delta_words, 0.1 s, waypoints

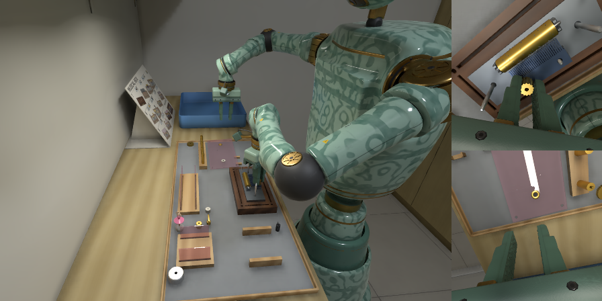R 11 431 1045, 0 100 0, -99 0 -10, 27. L 119 501 699, 1 100 -1, 70 0 72, 14. Base. Camera 570, 1 49 87, 100 -3 0

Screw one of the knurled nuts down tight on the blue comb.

R near 1 tipaway 0 L up 1 tipaway 0 close 7 B499500500
